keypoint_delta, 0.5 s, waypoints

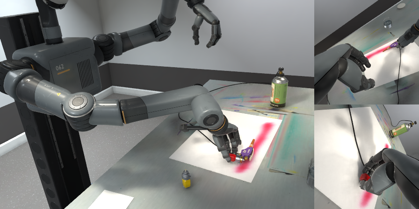R 187 522 743, 24 96 -18, 47 5 88, 18, tips 17 31 123, 25 65 124, 6 65 124, -13 40 64. L 154 206 1018, -22 98 0, -88 -19 43, 31, tips 17 -23 124, 26 -70 125, 6 -70 125, -15 -71 121. Camera 545, -4 40 92, 100 9 0

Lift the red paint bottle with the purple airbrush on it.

R494469504512500511498498485t504532486i499485495m500484493r500500495 L516523480474488499481500499t500500500i500500500m500500500r500500500
